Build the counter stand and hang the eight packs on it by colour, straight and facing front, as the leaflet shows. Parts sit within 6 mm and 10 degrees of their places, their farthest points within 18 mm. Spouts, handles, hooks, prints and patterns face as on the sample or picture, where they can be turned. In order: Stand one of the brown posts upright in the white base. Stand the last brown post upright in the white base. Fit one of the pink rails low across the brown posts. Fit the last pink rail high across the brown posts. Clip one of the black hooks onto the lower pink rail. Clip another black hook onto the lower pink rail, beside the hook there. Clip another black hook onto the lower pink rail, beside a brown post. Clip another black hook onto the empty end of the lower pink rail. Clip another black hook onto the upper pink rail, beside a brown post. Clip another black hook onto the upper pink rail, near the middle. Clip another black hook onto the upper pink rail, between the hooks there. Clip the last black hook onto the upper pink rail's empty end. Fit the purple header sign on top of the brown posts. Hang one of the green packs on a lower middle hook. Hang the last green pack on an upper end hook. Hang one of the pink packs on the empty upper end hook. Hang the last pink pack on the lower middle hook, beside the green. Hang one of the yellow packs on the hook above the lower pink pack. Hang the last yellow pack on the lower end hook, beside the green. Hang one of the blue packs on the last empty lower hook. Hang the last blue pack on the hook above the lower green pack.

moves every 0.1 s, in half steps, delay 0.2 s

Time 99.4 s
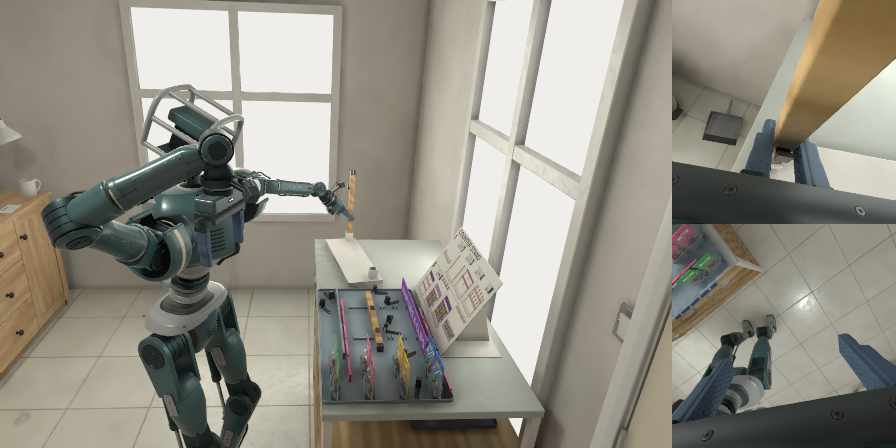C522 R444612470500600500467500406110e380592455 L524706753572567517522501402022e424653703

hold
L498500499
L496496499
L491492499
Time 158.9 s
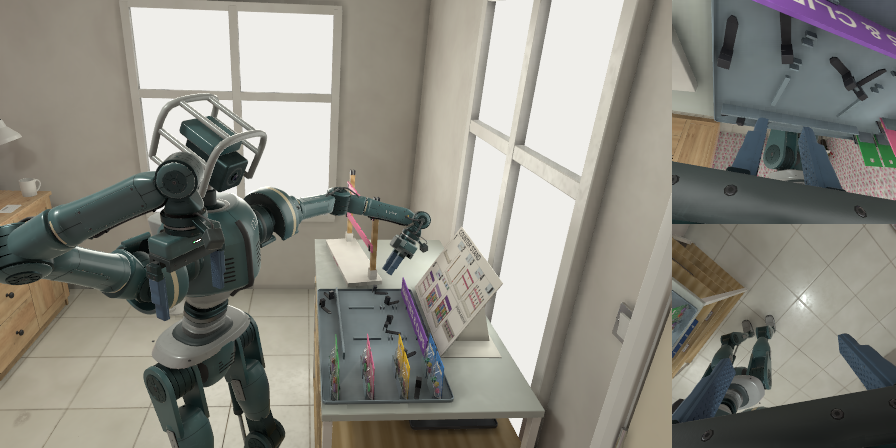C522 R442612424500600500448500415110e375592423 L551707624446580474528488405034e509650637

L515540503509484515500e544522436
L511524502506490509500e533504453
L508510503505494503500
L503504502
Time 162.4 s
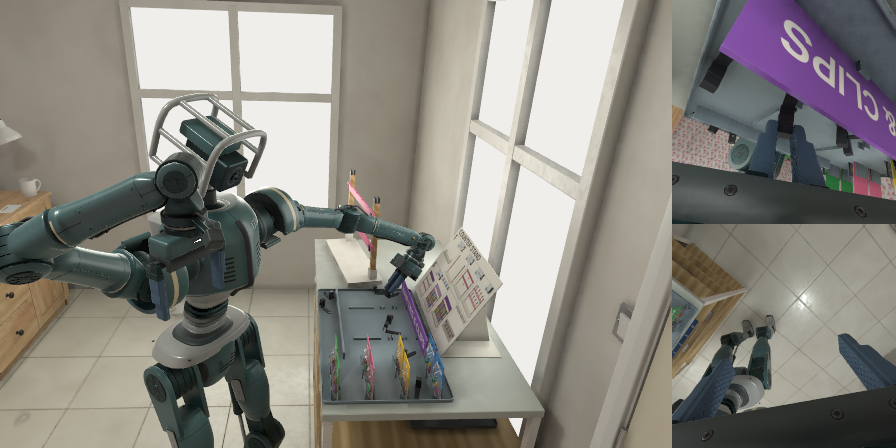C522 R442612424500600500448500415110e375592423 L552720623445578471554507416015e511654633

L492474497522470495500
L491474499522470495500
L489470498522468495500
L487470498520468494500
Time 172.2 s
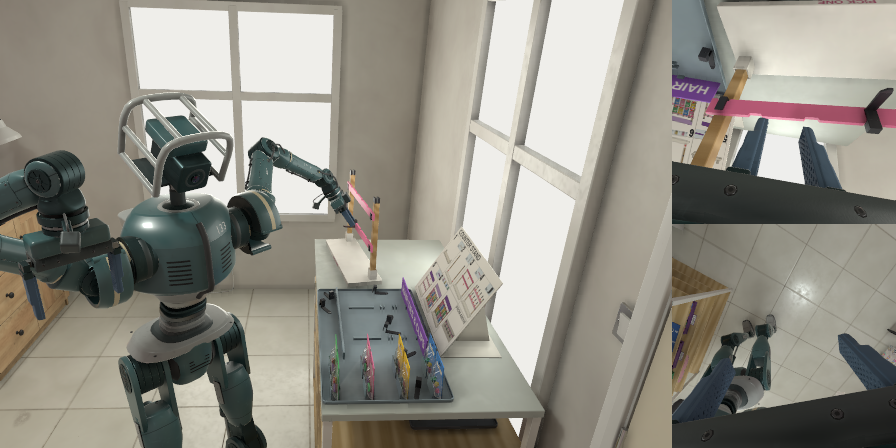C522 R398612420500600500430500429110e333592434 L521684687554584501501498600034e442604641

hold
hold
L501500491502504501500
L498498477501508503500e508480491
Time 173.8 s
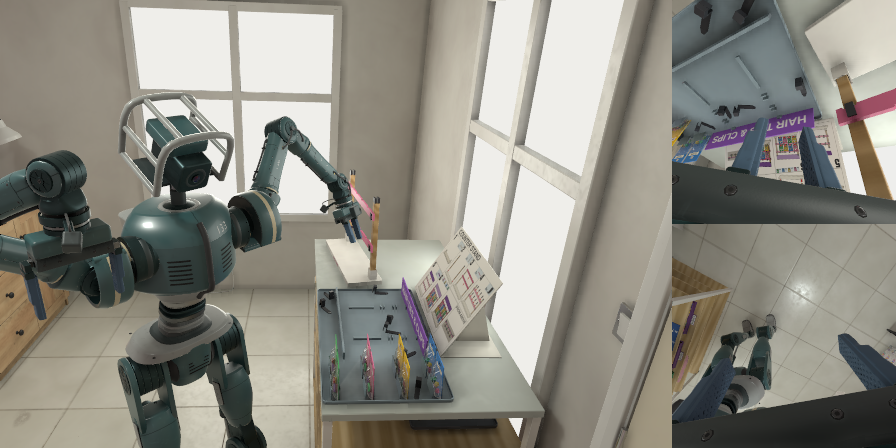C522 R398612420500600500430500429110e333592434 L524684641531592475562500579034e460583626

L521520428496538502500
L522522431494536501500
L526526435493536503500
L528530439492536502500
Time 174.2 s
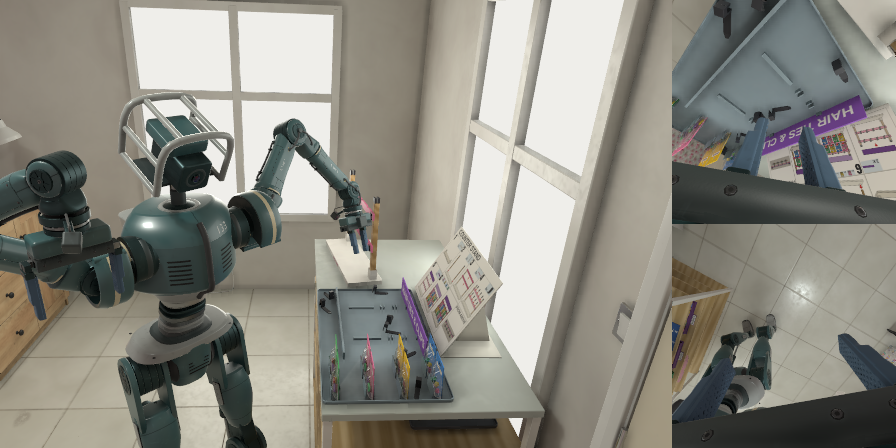C522 R398612420500600500430500429110e333592434 L528688626520592465581504559034e467585626

L528534442493538500500
L529534445491538499500
L529536452491536499500
L531540456489536498500
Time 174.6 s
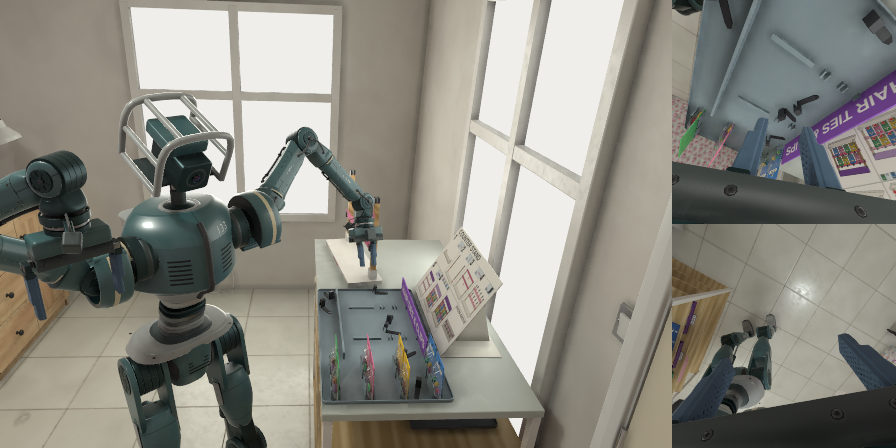C522 R398612420500600500430500429110e333592434 L534695613508589456594508534034e477593628

L532542461488536497500
L535544465488534497500
L535544473486534496500
L536546478486534496500
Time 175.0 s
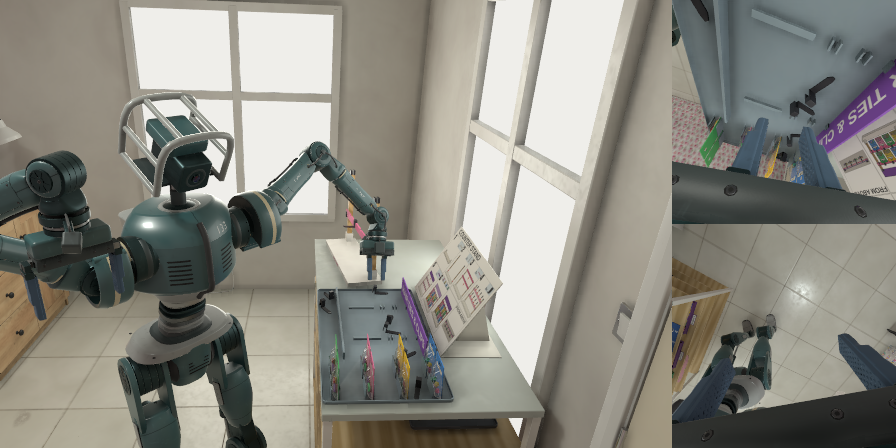C522 R398612420500600500430500429110e333592434 L541704605496585448599508507034e488606630

L539548485484534495500
L537546491484532495500
L534542496484528495500
L528536497486526496500
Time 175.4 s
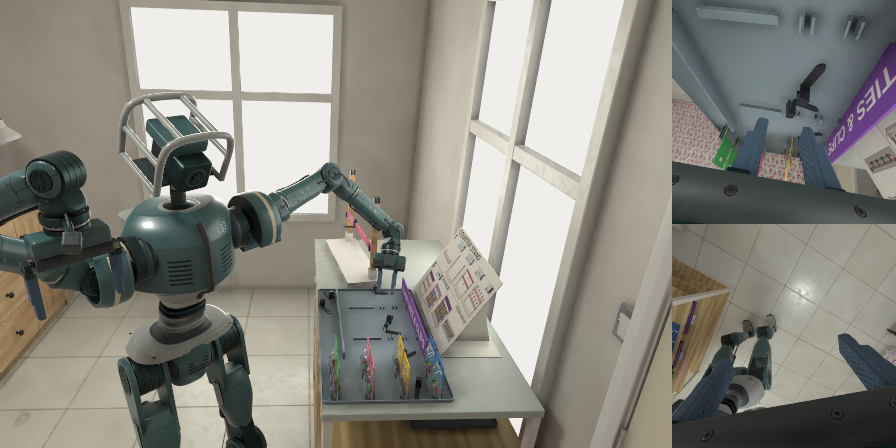C522 R398612420500600500430500429110e333592434 L549714601485579441598505481034e498625628

L521526497491518496500
L513514499497510498500
L504506501
hold
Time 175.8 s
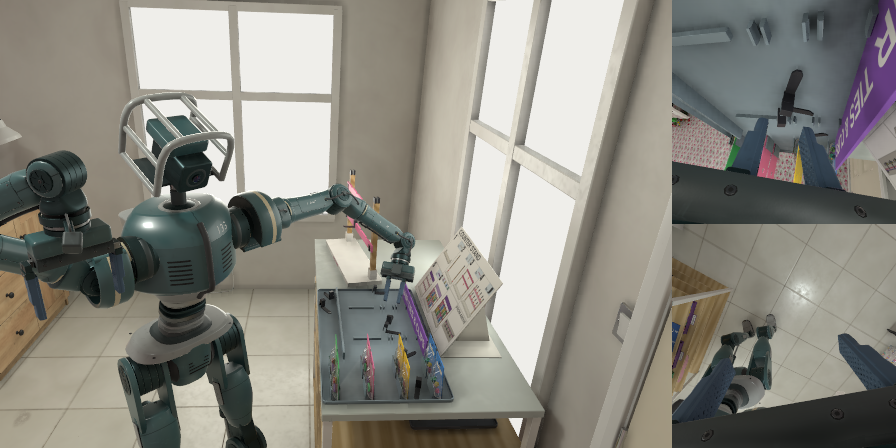C522 R398612420500600500430500429110e333592434 L553720601477575438594501467034e504638624

hold
L501500503500500500500
hold
L501502498
L499506494
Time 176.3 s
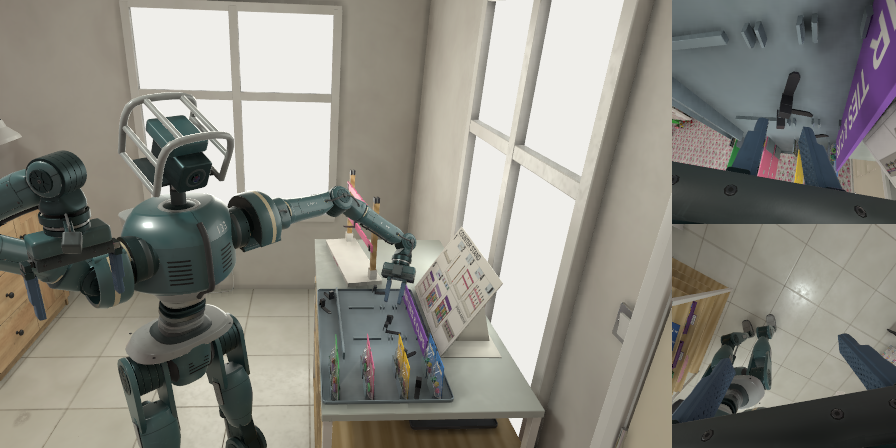C522 R398612420500600500430500429110e333592434 L553720601477575438594501466034e504638623

L498512489
L495520482
L493528478
L490530475498500499500
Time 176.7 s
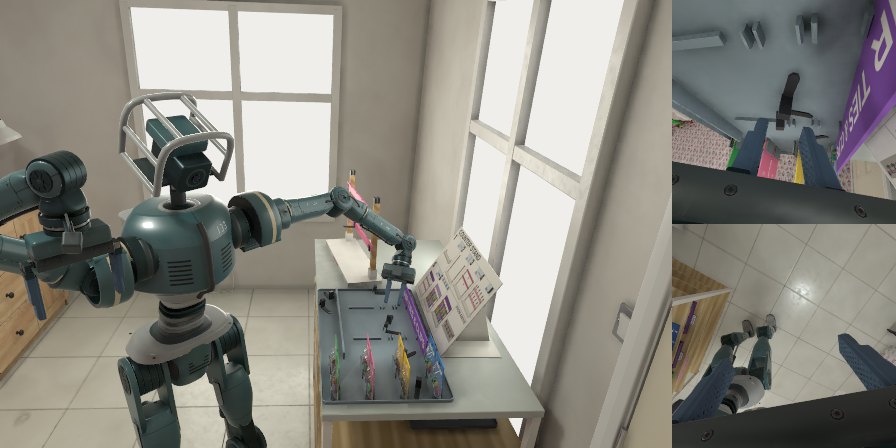C522 R398612420500600500430500429110e333592434 L553722599477575438594501466034e504639623

L492526476
L495520482
L496516488
L497510493
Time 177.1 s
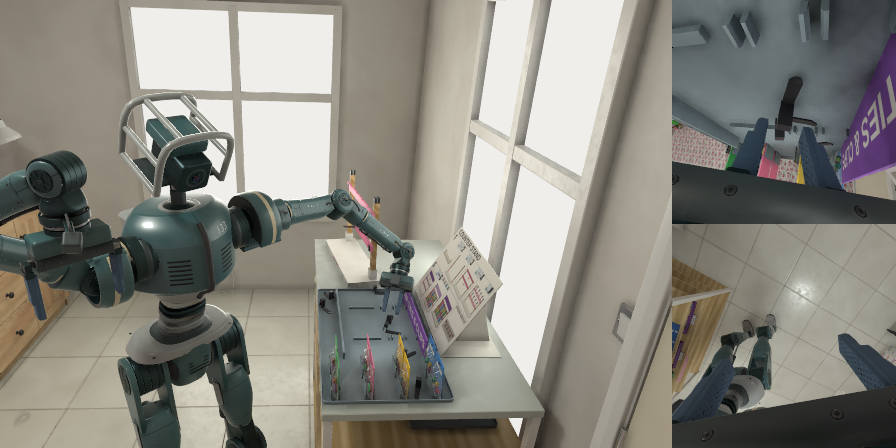C522 R398612420500600500430500429110e333592434 L551728594477575437594500466034e505641622

hold
hold
L500500500500500500466
hold
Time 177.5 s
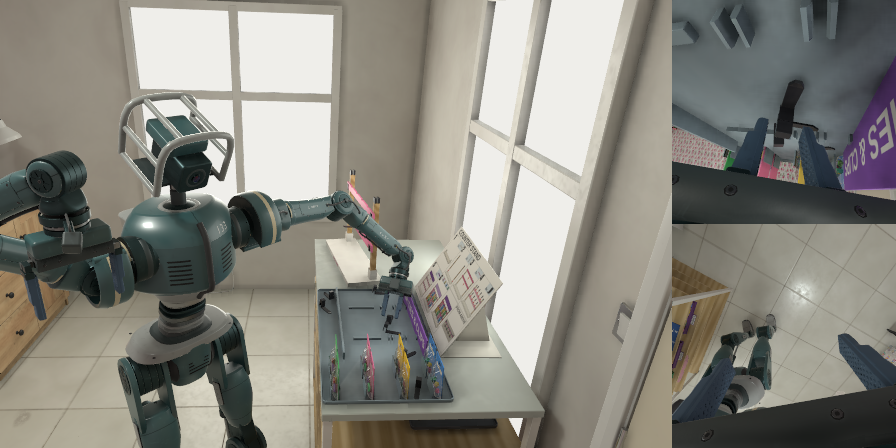C522 R398612420500600500430500429110e333592434 L551730593477575437594500466034e505642622

hold
hold
hold
hold
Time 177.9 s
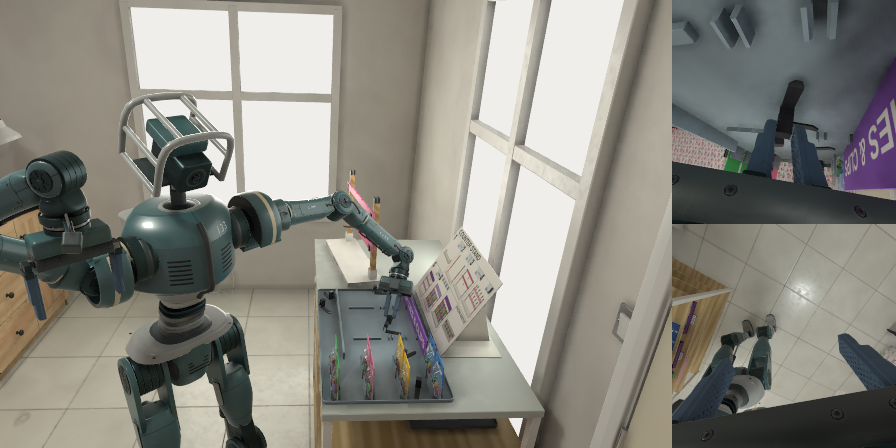C522 R398612420500600500430500429110e333592434 L551730593477575437594500466016e505642622

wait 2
L500492500
L500482500
L499472502504496501500
L497464501506492502500
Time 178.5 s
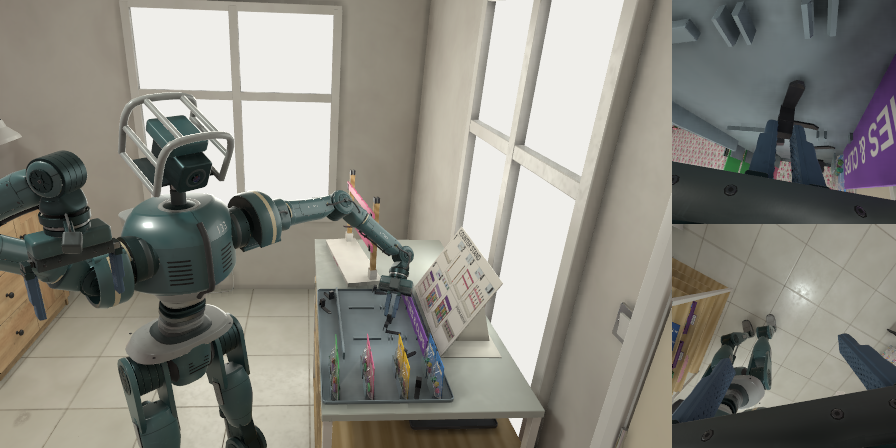C522 R398612420500600500430500429110e333592434 L551728593477575437594500466015e505640623

L496462502508484503500
L495466504511478505500
L496474507514472507500
L495478508516468508500
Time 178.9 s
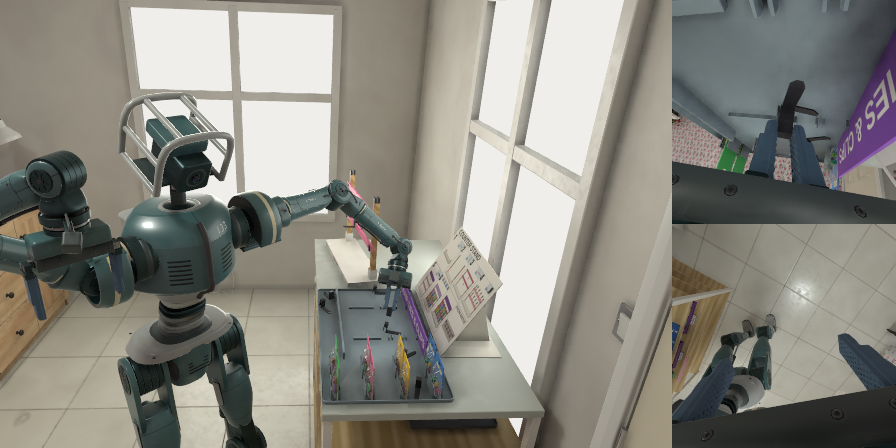C522 R398612420500600500430500429110e333592434 L550721594483578440597504477015e501631626

L491478513517466507500e473452516
L488476518517466507500
L486472522516466505500
L484470528514466504500
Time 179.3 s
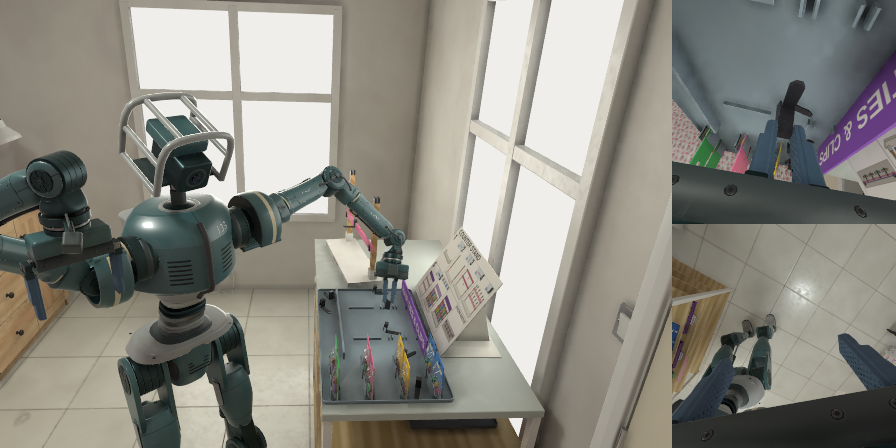C522 R398612420500600500430500429110e333592434 L549716596493585447600510502015e496620629

L483468530514466504500
L482468534511466505500
L482468538511464502500
L480470545511464502500
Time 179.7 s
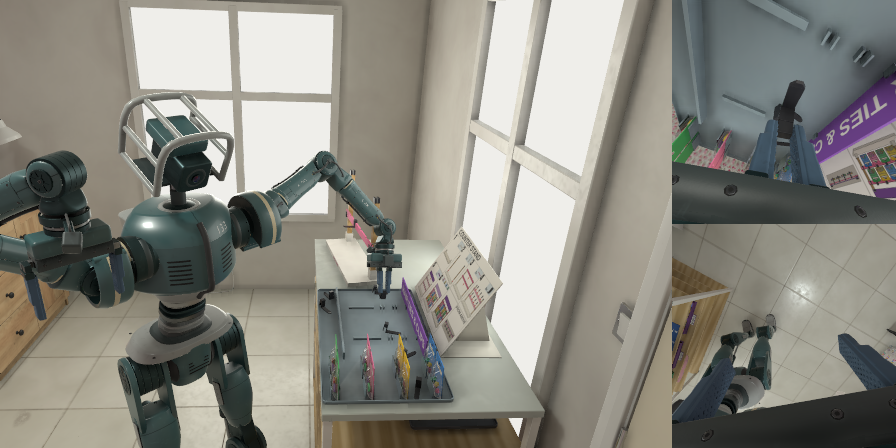C522 R398612420500600500430500429110e333592434 L545709603503590456595511529015e489608629

L479470551511464502500
L478470555511464502500
L477470557510464499500
L478470560508464498500
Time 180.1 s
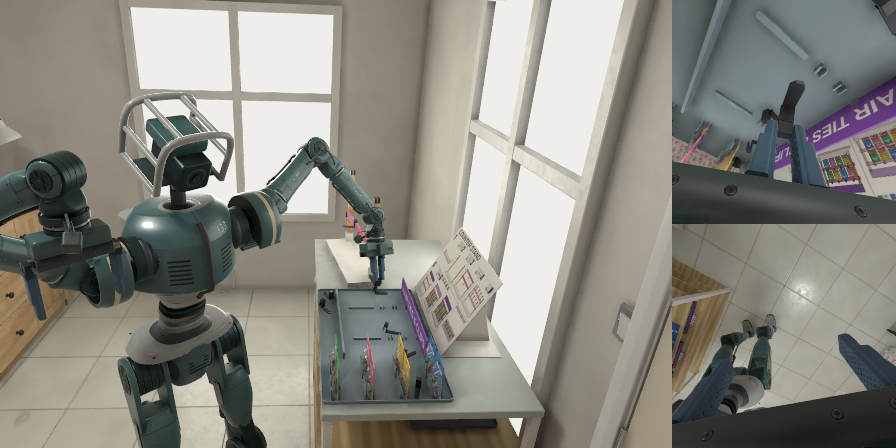C522 R398612420500600500430500429110e333592434 L541702613513593465584508554015e482596628

L477472564507464497500
L478476569505464496500
L478476574505464496500
L477476576505462496500
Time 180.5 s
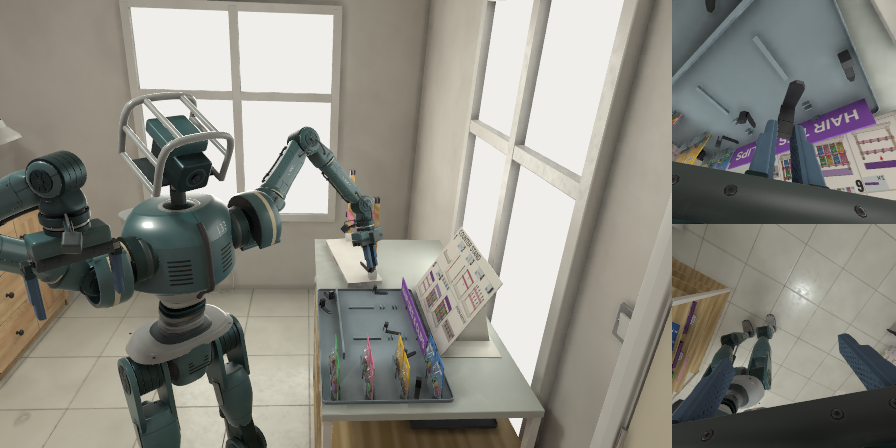C522 R398612420500600500430500429110e333592434 L536696627524594475566503575015e474589627

L476478577505462496500e460488503
L476480580503464495500e461494508
L476480587503464492500
L477480590501464491500
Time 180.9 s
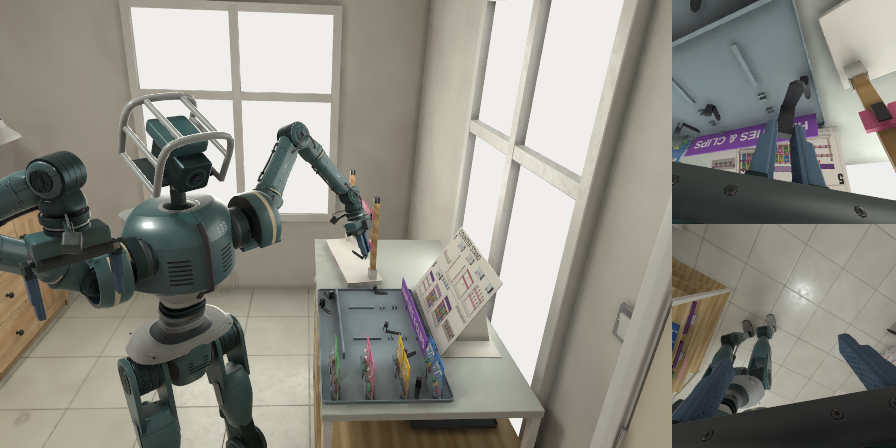C522 R398612420500600500430500429110e333592434 L530691643532594486543499590015e466586627

L477484590501464491500
L476484592501462491500
L475486596499462490500
L475488601500464488500
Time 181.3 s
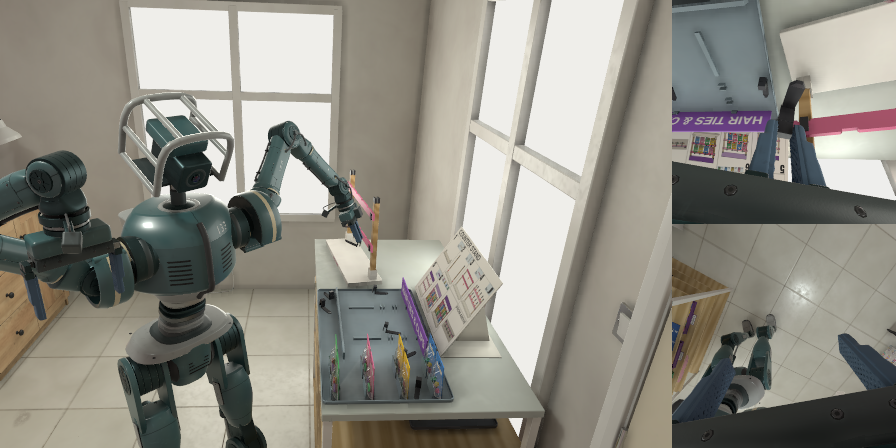C522 R398612420500600500430500429110e333592434 L525687663541591496517496598015e459587630

L476490602499466487500
L480490599499466487500
L491494590498470489500
L506498575499476490500
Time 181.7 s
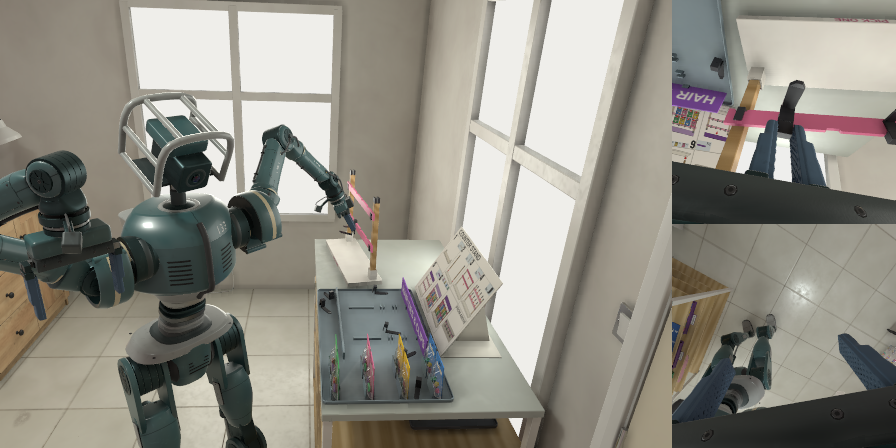C522 R398612420500600500430500429110e333592434 L520685684549587507491497600015e454592634

L524502551500484493500
L534504532
L530504517500496500500
L519504508
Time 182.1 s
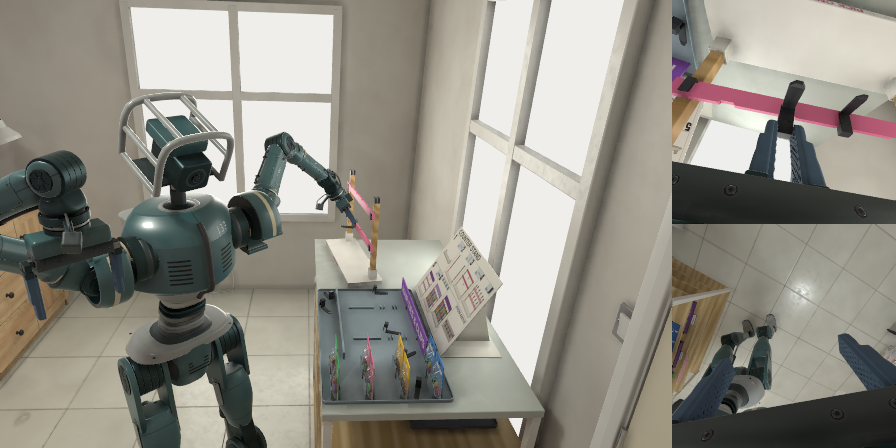C522 R398612420500600500430500429110e333592434 L524685696552584513479498598015e458598638

L509502501
hold
hold
hold
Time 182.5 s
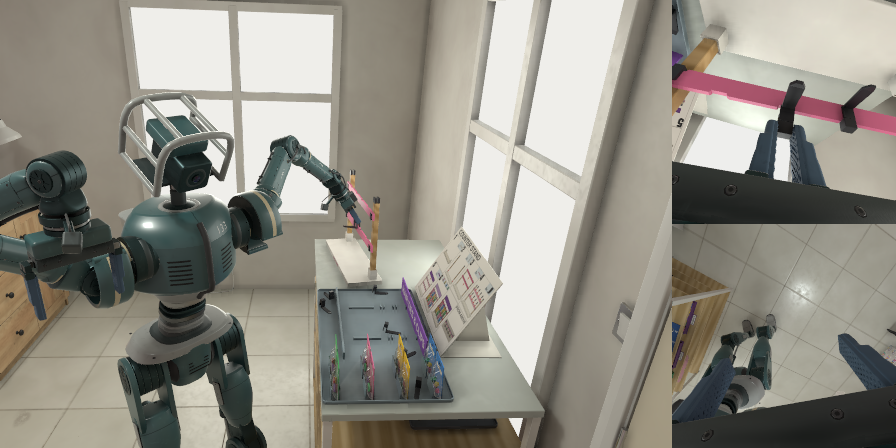C522 R398612420500600500430500429110e333592434 L526685697552584513478498597015e461600638

L502502501
L504506501501500498500
L508514503
L509516501501500498500e496518509
L511514502e497516508
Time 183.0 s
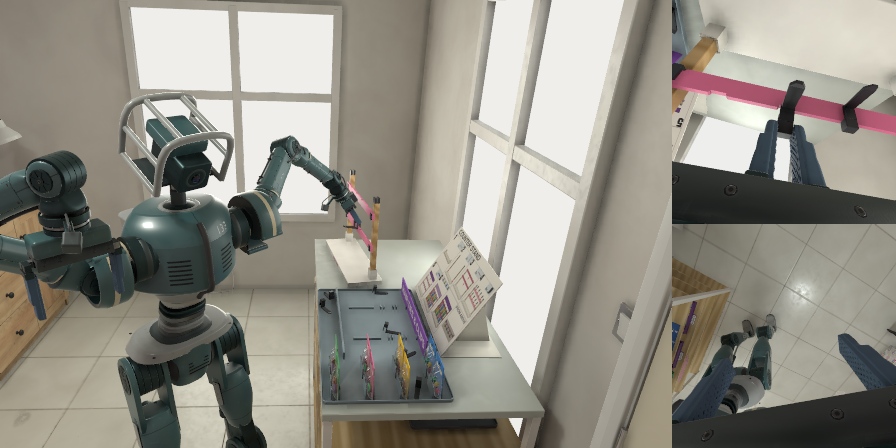C522 R398612420500600500430500429110e333592434 L527687697553584514478498597015e461601638

L508508503e502510504
L506504502e506506502
L506504502e504504501
L504506501e503504502
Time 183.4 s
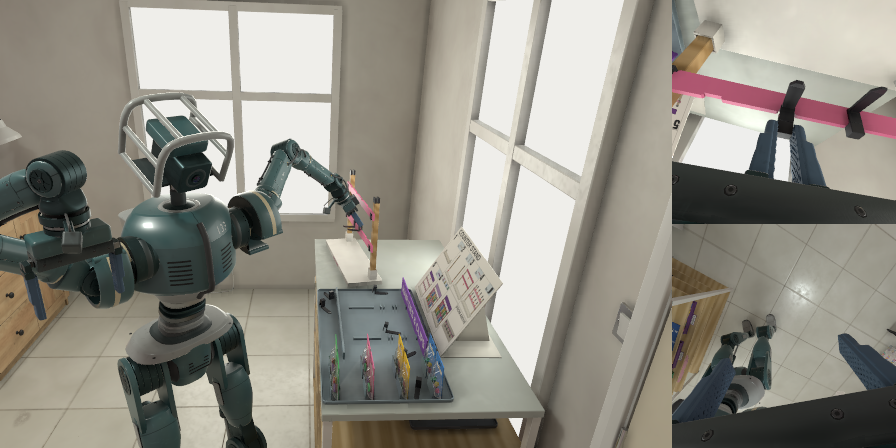C522 R398612420500600500430500429110e333592434 L529689698553584514478498597015e461604640

L502510501e503506502
L500516500
L500518500
L498514499
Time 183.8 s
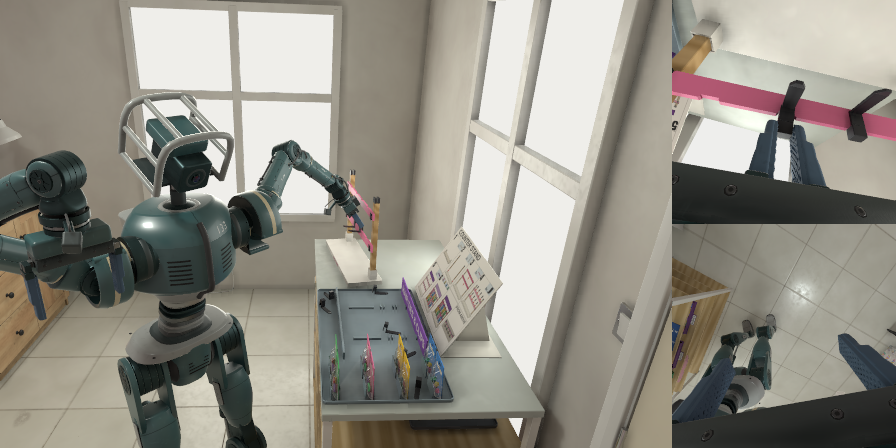C522 R398612420500600500430500429110e333592434 L530691698553584514478498597015e462605640

L497508501
L499504502
L500502500
hold
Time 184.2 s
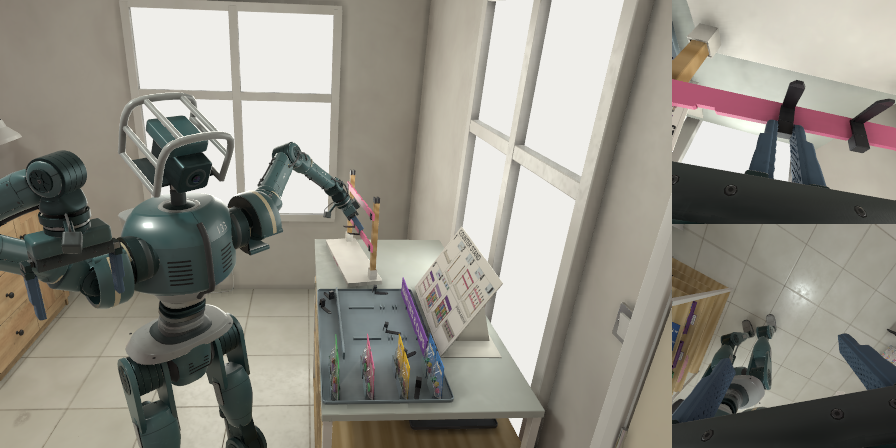C522 R398612420500600500430500429110e333592434 L529693698553584514478498597015e462606641

hold
L500500500500502500511
hold
hold
